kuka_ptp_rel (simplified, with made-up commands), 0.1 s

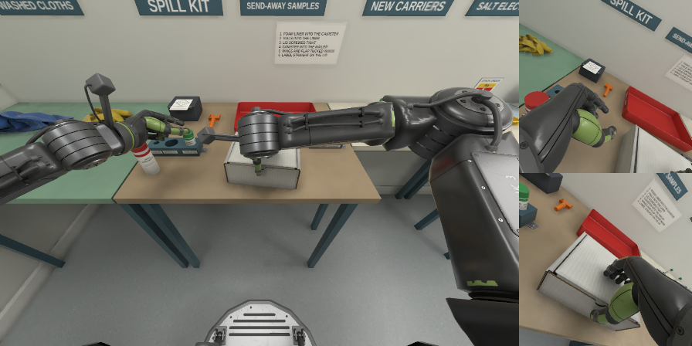R joints 103 17 -94 112 55 -95 101, 482 -2 919, 17 -3 -98, 98 -12 18, 70, tips 15 7 125, 21 91 125, 4 93 125, -12 88 121, -28 88 109. L joints 77 73 -69 127 42 -50 127, 528 212 997, 51 -72 -48, -82 -58 0, 16, tips 15 -25 124, 15 -68 125, 7 -44 74, -10 -40 66, -21 -39 60. Torso joints 289. Base. Head 0 46. Camera 102 2 1258, 69 0 -72, 0 -100 0

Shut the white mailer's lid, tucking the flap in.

R: PTP_REL {A1 -0.22, A2 -0.05, A3 -0.17, A4 -0.01, A5 -0.27, A6 0.08, A7 0.13}
R: GRIP(69.1)
R: SET_middle({middle_x -0.2, middle_y -1.2, middle_z -0.1})
L: GRIP(15.5)
